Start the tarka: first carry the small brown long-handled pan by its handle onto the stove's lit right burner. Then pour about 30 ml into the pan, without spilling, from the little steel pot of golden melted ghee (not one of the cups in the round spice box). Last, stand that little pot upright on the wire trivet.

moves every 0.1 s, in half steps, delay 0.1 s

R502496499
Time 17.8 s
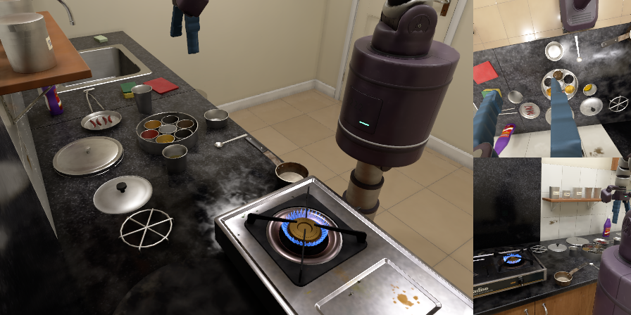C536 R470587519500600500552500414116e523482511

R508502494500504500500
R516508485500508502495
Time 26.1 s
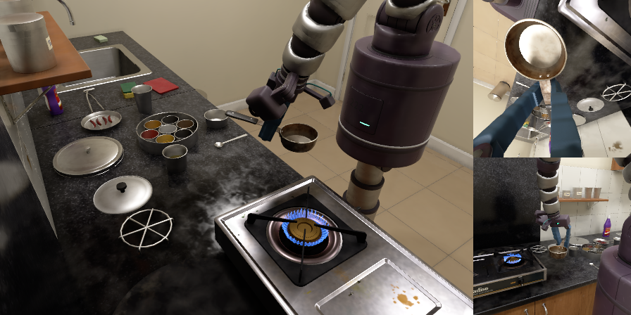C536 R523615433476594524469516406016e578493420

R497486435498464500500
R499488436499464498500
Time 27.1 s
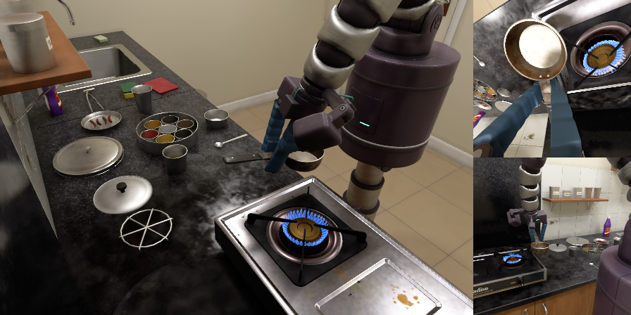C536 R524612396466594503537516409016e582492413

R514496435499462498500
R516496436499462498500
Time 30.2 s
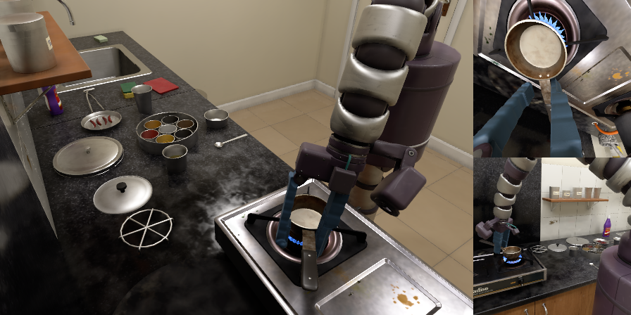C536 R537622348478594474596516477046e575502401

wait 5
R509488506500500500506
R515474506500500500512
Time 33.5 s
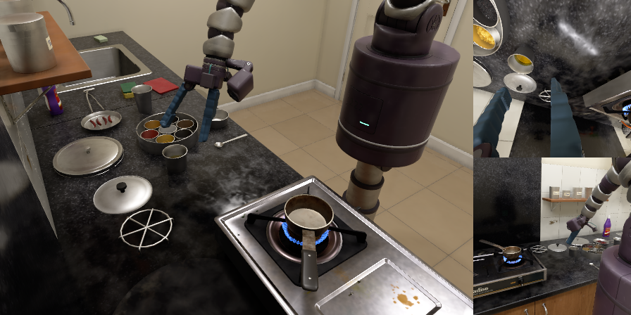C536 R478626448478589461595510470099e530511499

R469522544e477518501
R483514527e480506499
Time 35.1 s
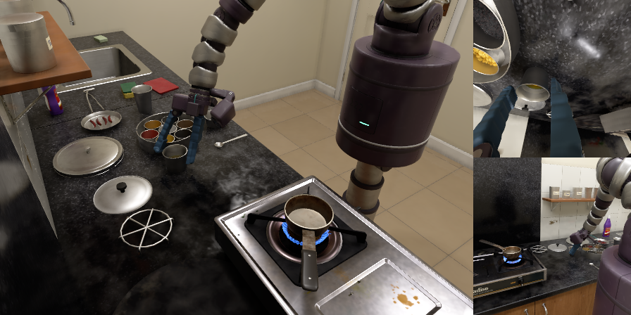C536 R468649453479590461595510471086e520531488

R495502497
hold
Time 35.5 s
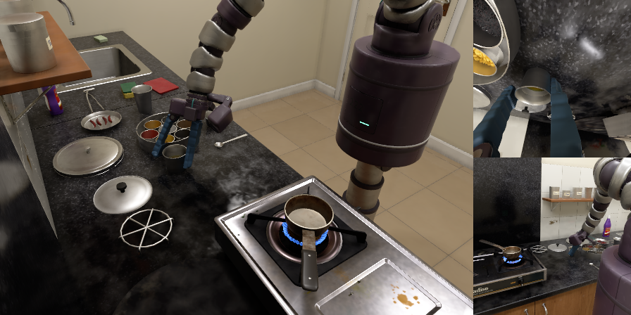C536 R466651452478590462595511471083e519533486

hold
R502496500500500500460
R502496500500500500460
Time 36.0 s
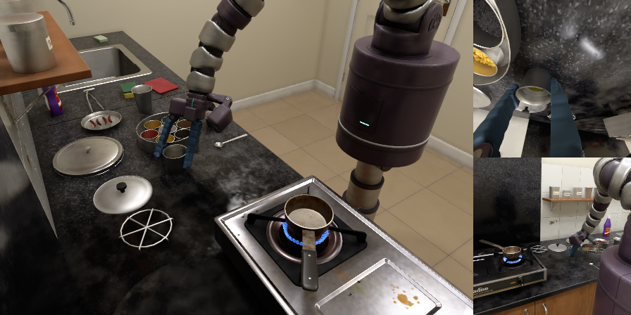C536 R466651452478590462595511471074e519533486

R504496499500500500490
R504492499500500500490
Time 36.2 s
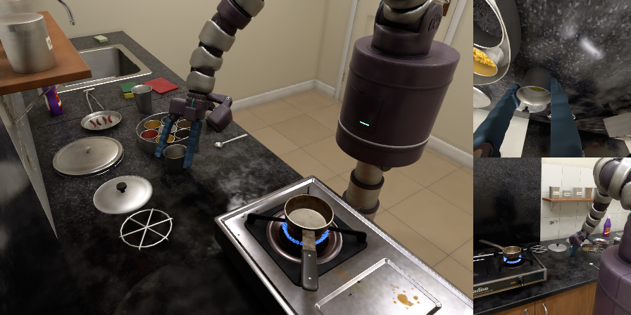C536 R466651452478590462595511471073e519533486

R502486500
R500472500
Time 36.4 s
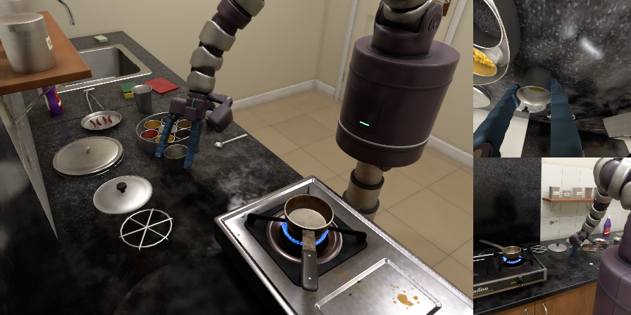C536 R466651452478590462595511471073e519533486

R500460500
R500448500
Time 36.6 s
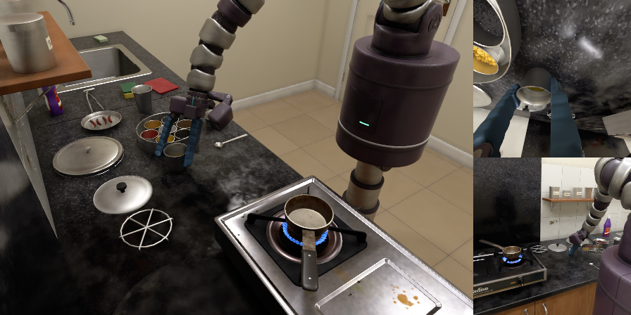C536 R466649452478590462595511471073e519531487

R502444500
R504452499
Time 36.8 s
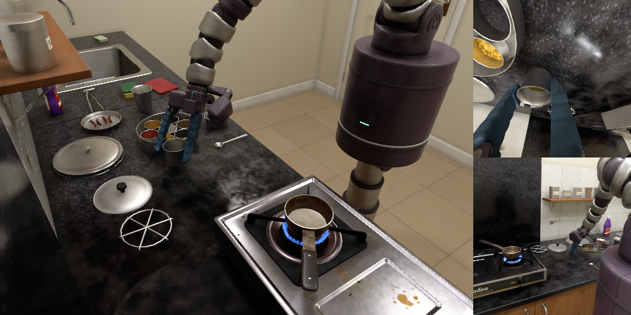C536 R466644452478590462595511471073e520526489

R504462499
R504478499
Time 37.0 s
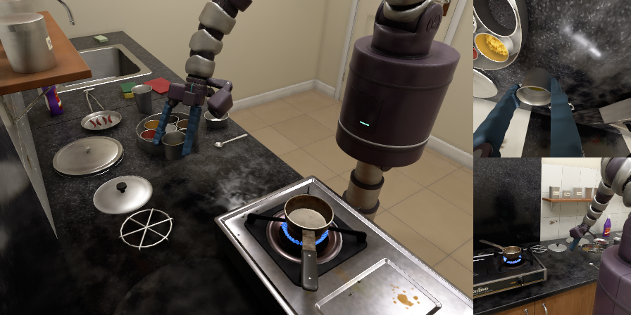C536 R466639452478590462595511471073e520522490

R502490500
hold
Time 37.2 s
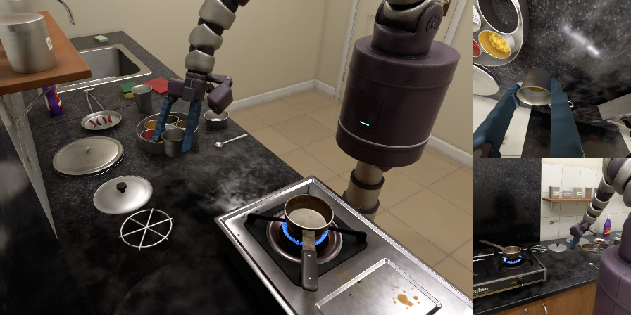C536 R466636452478590462595511471073e521520491

hold
hold
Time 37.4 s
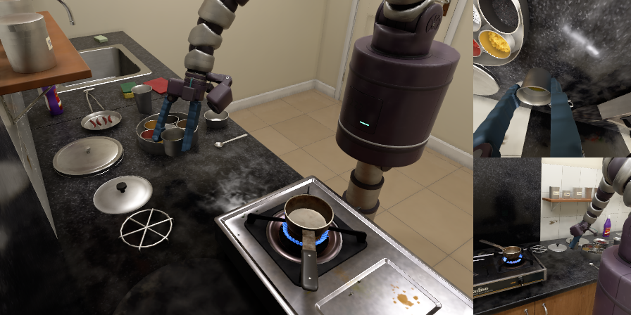C536 R466636452478590462595510471073e520520491

hold
R503496497
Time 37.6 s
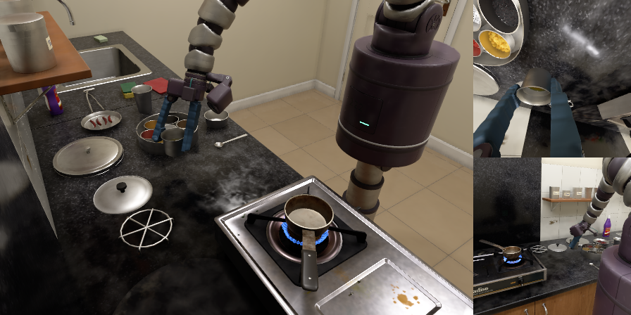C536 R466636452478590462595511471073e520520491

hold
R505496497
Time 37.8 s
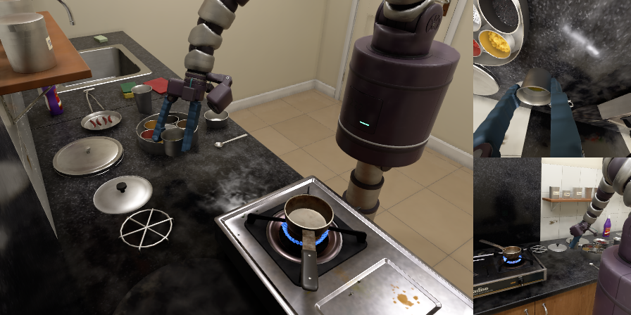C536 R466636452478590462595511471073e520520491

hold
hold
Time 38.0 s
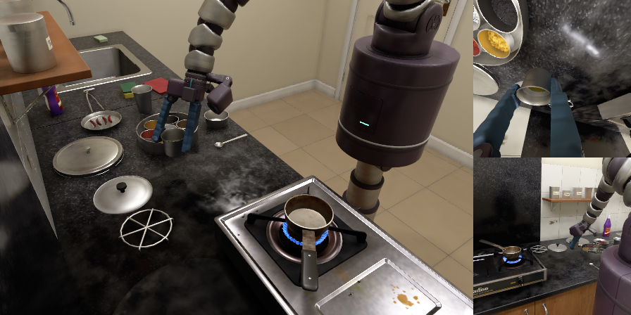C536 R466636452478590462595511471073e521520491

hold
R508486494
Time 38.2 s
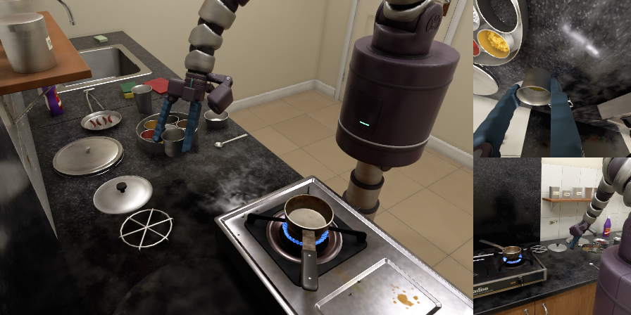C536 R466636452478590462595511471073e521520491

R516474485500498498500
R527454474499496498500
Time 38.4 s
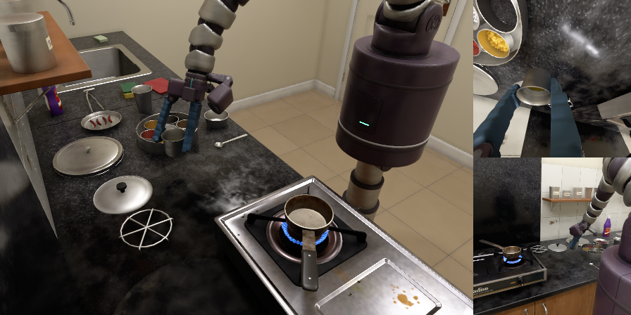C536 R467636451478590462595511471073e521519491

R538438464498494500500
R548426454500492500500
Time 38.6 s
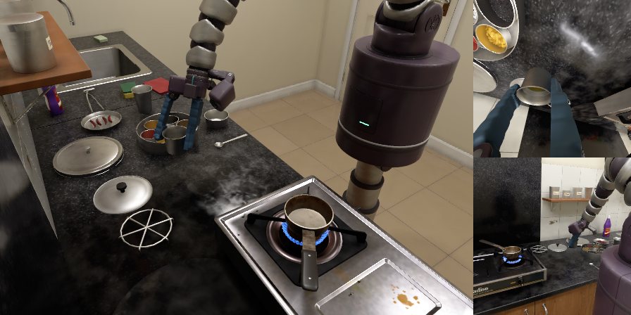C536 R469632449479590462595510472073e521515491

R552424449500490498500
R555430444502490499500
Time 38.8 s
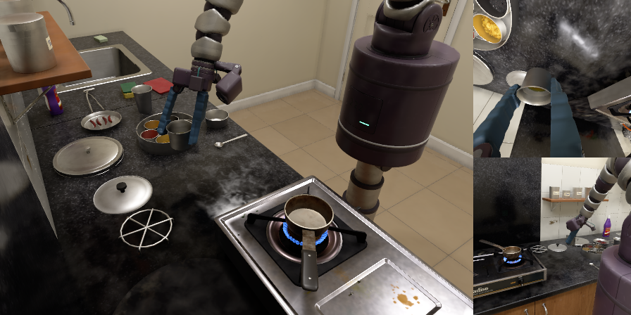C536 R474624444479590462596511474073e524507490

R563436437504490501500
R566444434503488503500
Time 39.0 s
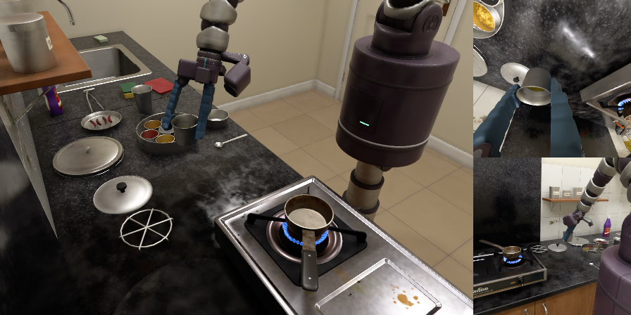C536 R479616438481591462597511478073e527499486

R569454430505488503500
R567462428507488504500
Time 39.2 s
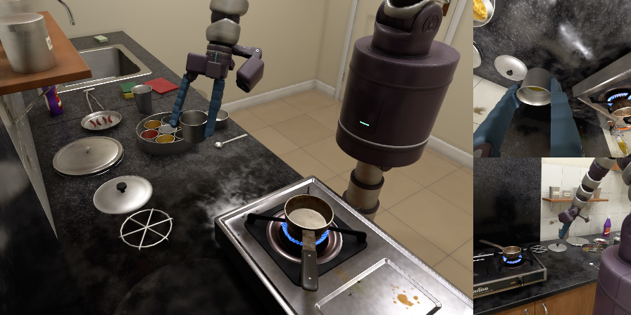C536 R486611431481591463597513482073e532492481

R574472426509486504500
R575478424511486507500
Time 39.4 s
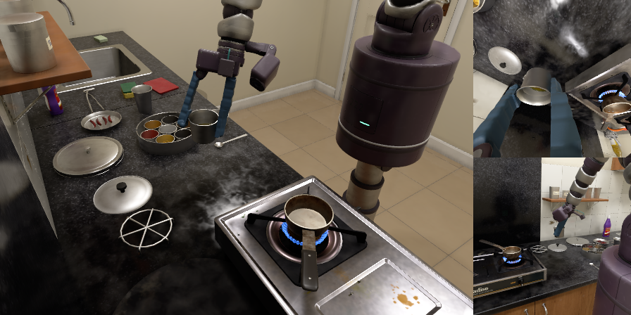C536 R493607423480592466598516486073e537487472

R570484425510488509500
R572494425510488509500
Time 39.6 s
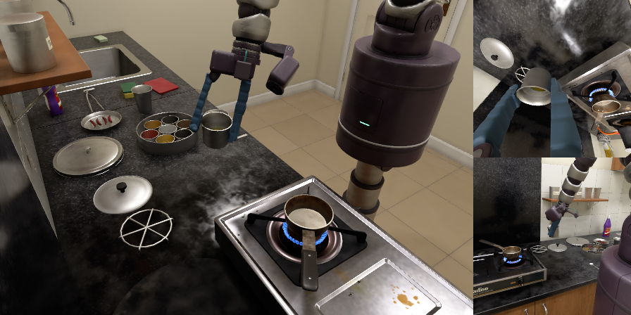C536 R501604415479593469598519492073e544483461

R574500426512488509500
R572500425512488511500
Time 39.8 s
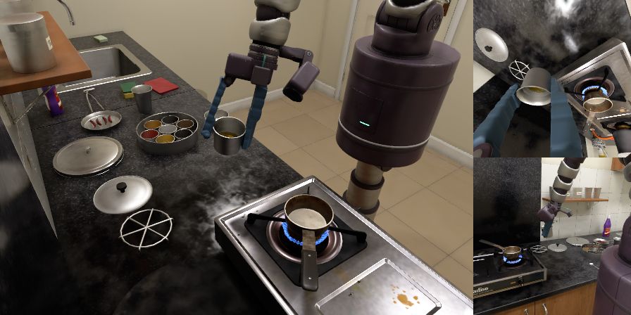C536 R509604406477593472597523497073e552481450

R570500425512486511500
R564500431512488511500e593512406
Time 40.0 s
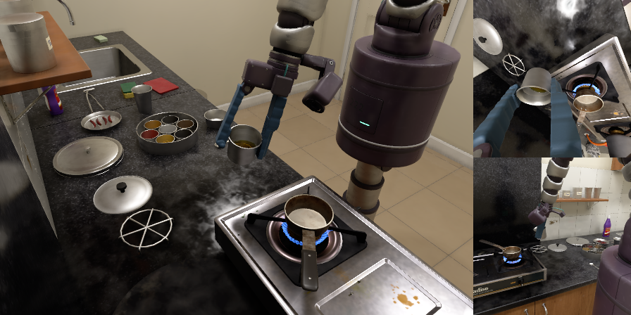C536 R517605398474594476596527503073e562481437

R556500440510490511500e590514421
R544500457506492508500e565514446
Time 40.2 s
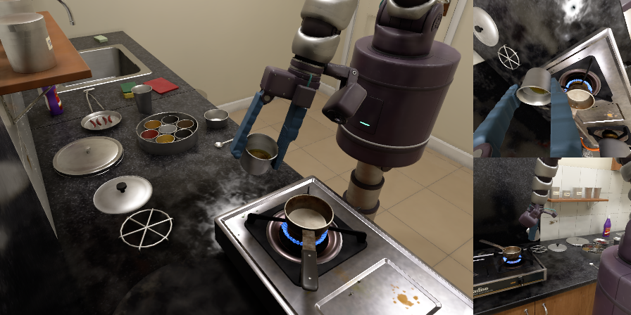C536 R524605390471594479595531509073e572482426

R529500476503494503500e536510470
R512498493
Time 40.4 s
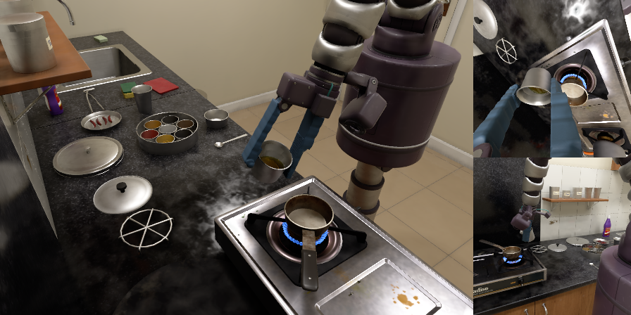C536 R529605384468593481593534513073e581483420

hold
R501496502
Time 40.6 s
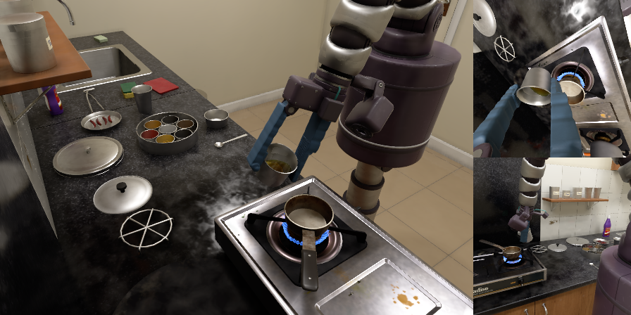C536 R531606382469593482593534514073e583484418

hold
hold
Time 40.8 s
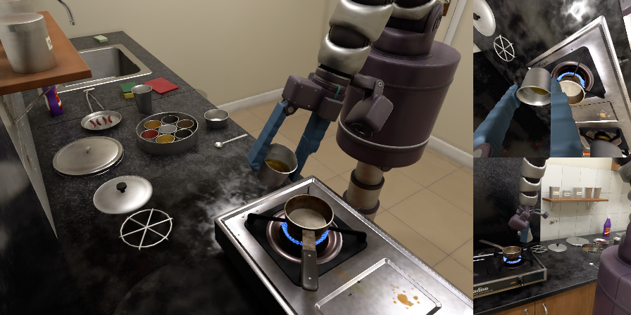C536 R531606382469593481593534514073e582484418

hold
R499496506
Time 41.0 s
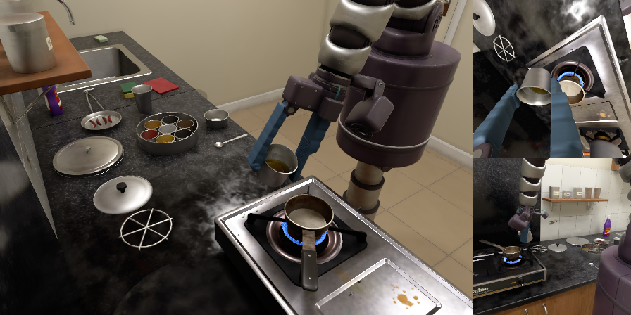C536 R531606382469593481593534514073e583484418

hold
R499496506
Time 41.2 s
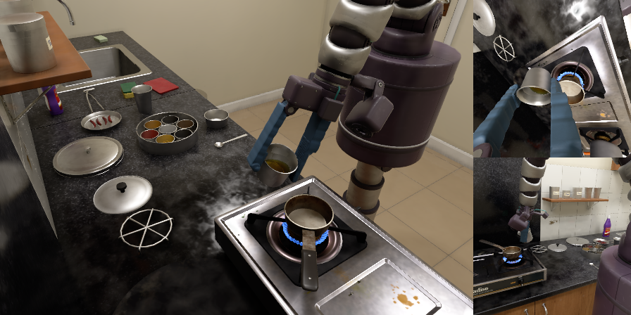C536 R531606382469593481593534514073e582484418

hold
hold
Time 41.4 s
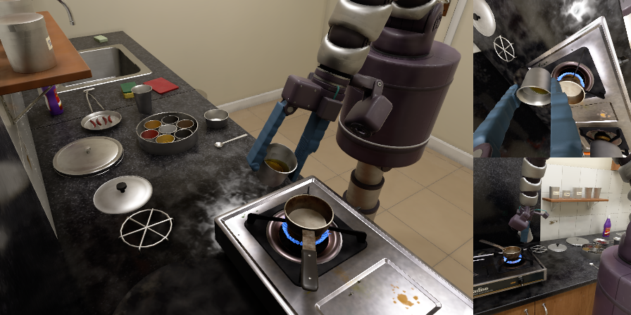C536 R531606383469593481593534514073e582484419

hold
hold
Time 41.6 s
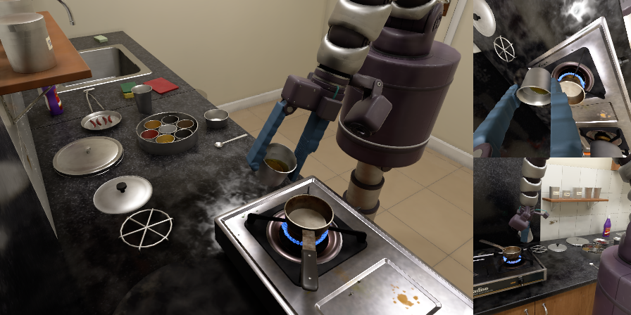C536 R530606383469593481593534514073e582484419

hold
hold
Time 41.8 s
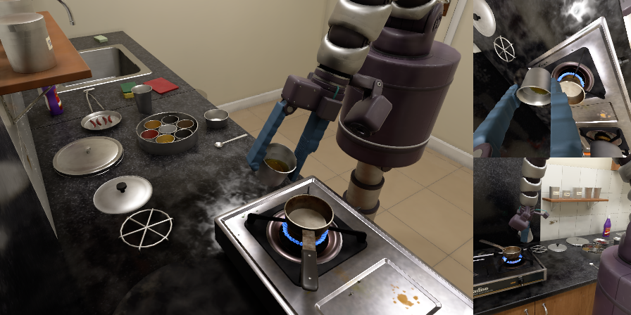C536 R530606383469593481593534514073e582484419

hold
hold
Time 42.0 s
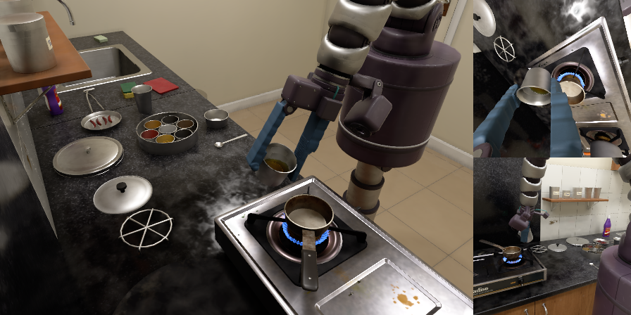C536 R530606383469593481593534514073e582484419

R504496501503500505500
R504498501508500510500
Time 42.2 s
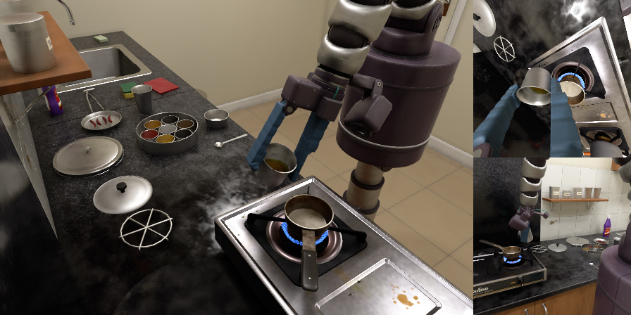C536 R530606383469593481593534514073e582484419

R506498499515500516500
R507498496518500521500
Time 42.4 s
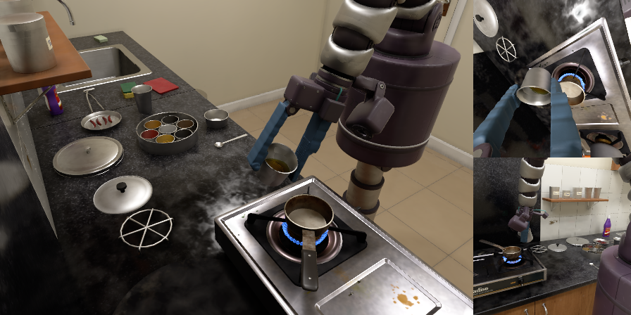C536 R531606383466593484592536515073e586485416

R510498494521500524500
R509498496521500524500
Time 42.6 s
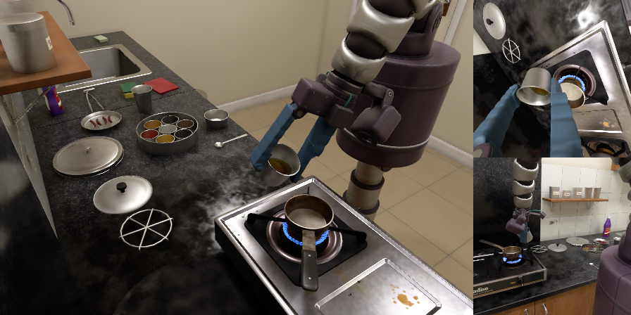C536 R532606382459591490589542517073e596489411

R509498498521500524500
R507496498519498521500
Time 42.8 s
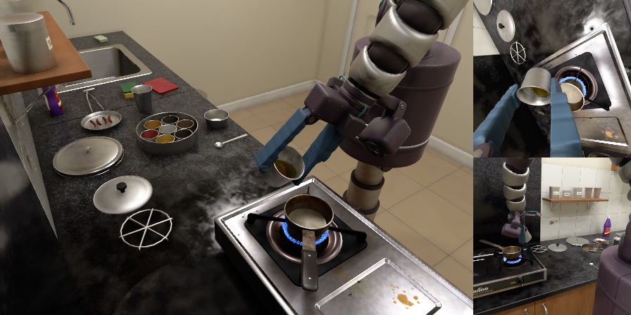C536 R533607382451587498585548521073e606496407

R506498501518500517500e526538488
R504496501513500514500
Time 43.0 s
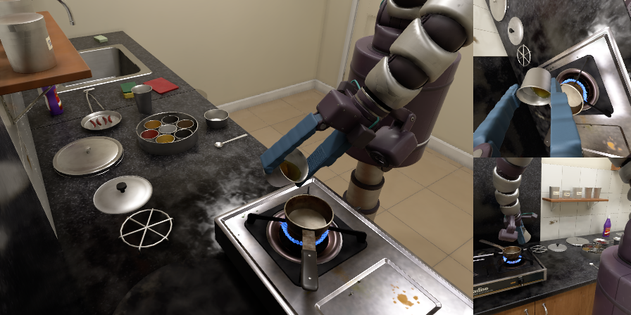C536 R534607381443582505580554526073e613503406

R502496500511500513500e509520488
R501496502510500511500
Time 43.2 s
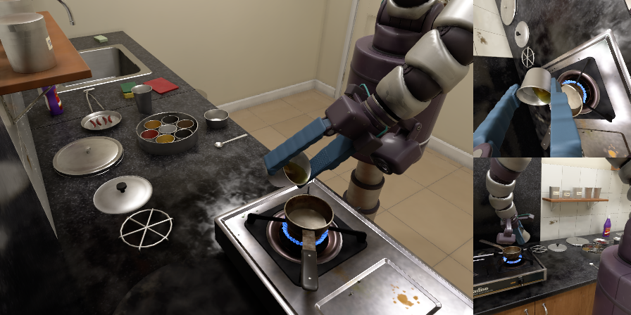C536 R534607381439579509577557528073e615506405

R501496504510500511500
R499494506512500511500
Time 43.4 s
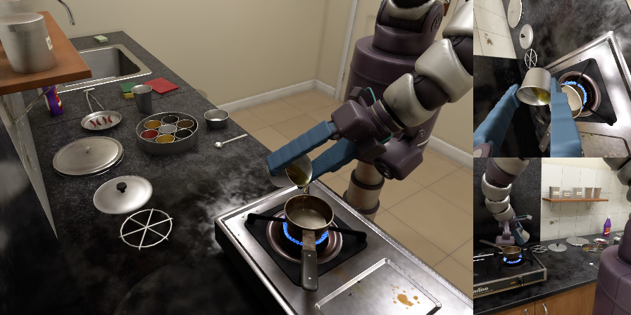C536 R535607381436576512575559531073e615508404

R500494500510500511500
R500494502510500511500
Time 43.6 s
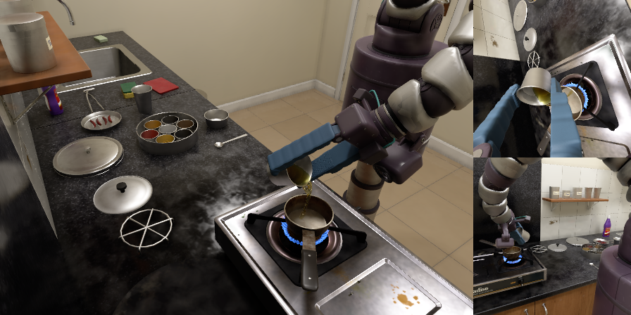C536 R534607381432572515572561533073e616511403

R501496504510500511500
R501496502510500509500
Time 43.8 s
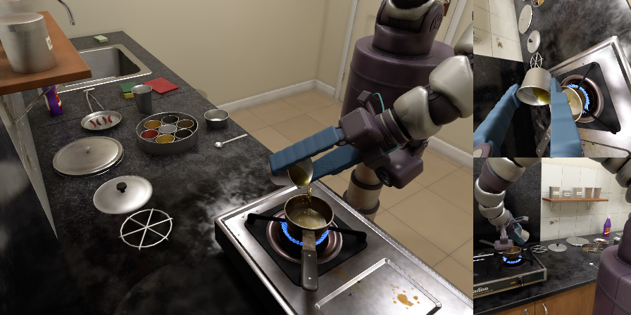C536 R534606381429569518570562535073e616512402

R500494500506500508500
R500496502503500505500
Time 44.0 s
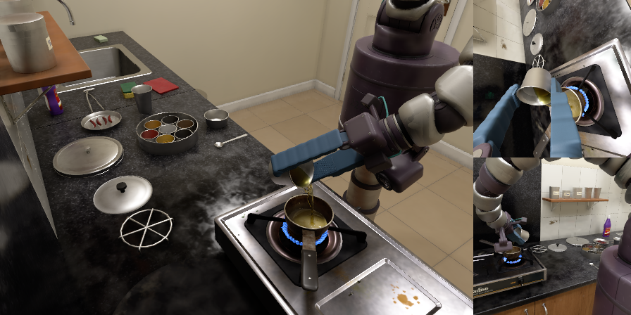C536 R534606381427565521567563538073e615515401

Re502500490
hold
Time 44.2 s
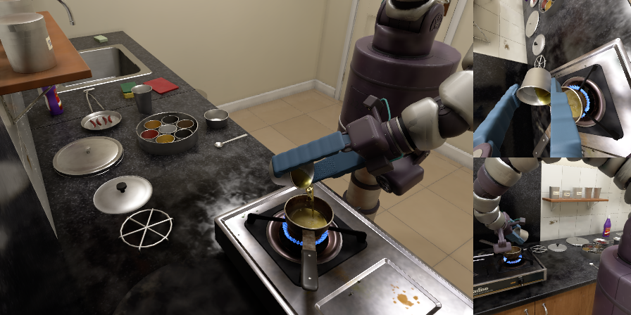C536 R534606380426563522566564539073e615516400

hold
R501494502
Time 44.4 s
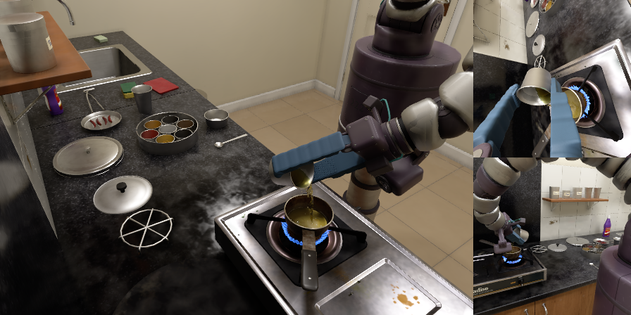C536 R534606381426563522566564539073e616515399

hold
hold
